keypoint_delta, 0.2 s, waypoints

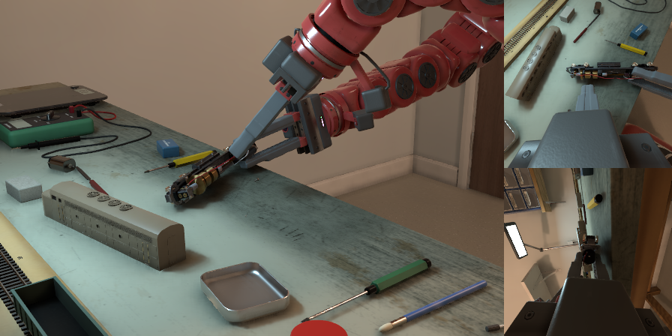R -15 259 833, -78 15 -61, 25 96 -9, 19. L -18 216 718, -60 77 22, 34 -1 94, 0. Camera 1140, -1 32 95, 100 3 0

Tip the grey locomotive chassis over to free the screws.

R502515500506495497487460505 L499499501
